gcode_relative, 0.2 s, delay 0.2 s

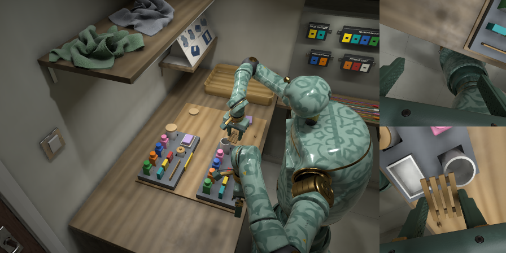R 381 -137 142, -1 -11 -99, 94 -33 3, 45. L 318 266 230, 0 0 -100, 0 -100 0, 110. Base. Camera 328 828 1058, 20 -72 -67, -97 -25 -3

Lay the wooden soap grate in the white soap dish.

T1 G91 G1 X-12.8 Y7.4 Z-24.9 A-0.5 B0.1 C2.5 S41.3
